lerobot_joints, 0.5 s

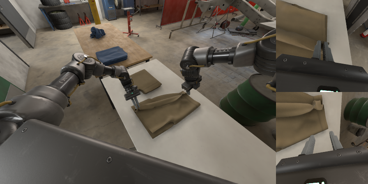R joints 105 8 -127 86 -77 1 -62, 601 -233 174, 18 -41 -89, 69 -60 42, 45. L joints 79 23 -118 74 -45 55 -166, 443 110 61, -59 -58 -55, -70 71 0, 8. Torso joints 797. Base. Head 15 52. Camera 123 20 666, 59 16 -79, 26 -97 0
{"right_j1.pos": 105.3, "right_j2.pos": 8.1, "right_j3.pos": -127.3, "right_j4.pos": 85.8, "right_j5.pos": -77.3, "right_j6.pos": 0.8, "right_j7.pos": -62.0, "right_grip.pos": 41, "left_j1.pos": 79.5, "left_j2.pos": 22.8, "left_j3.pos": -118.3, "left_j4.pos": 74.1, "left_j5.pos": -45.0, "left_j6.pos": 54.6, "left_j7.pos": -166.3, "left_grip.pos": 7, "t1.pos": 796.9, "forward.pos": 0.0, "left.pos": 0.0, "turn_left.pos": 0.0, "pan.pos": 15.0, "tilt.pos": 52.1}

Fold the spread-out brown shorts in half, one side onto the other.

{"right_j1.pos": 105.2, "right_j2.pos": 8.1, "right_j3.pos": -127.3, "right_j4.pos": 85.9, "right_j5.pos": -77.3, "right_j6.pos": 0.8, "right_j7.pos": -62.0, "right_grip.pos": 41, "left_j1.pos": 78.1, "left_j2.pos": 22.9, "left_j3.pos": -118.4, "left_j4.pos": 73.7, "left_j5.pos": -44.4, "left_j6.pos": 55.5, "left_j7.pos": -166.7, "left_grip.pos": 5, "t1.pos": 796.9, "forward.pos": 0.0, "left.pos": 0.0, "turn_left.pos": 0.0, "pan.pos": 15.0, "tilt.pos": 52.1}
